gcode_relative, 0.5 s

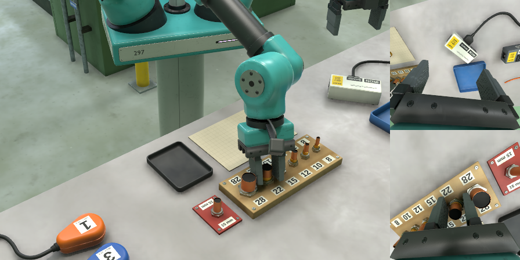R 856 -35 42, 34 0 -94, -1 -100 0, 31. L 598 259 192, 0 0 -100, 0 100 0, 94. Camera 1524 -361 729, -76 21 -62, 26 97 0

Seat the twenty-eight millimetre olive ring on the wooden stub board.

T1 G91 G1 X-15.2 Y1.5 Z23.5 A0.0 B0.2 C0.0 S31.3
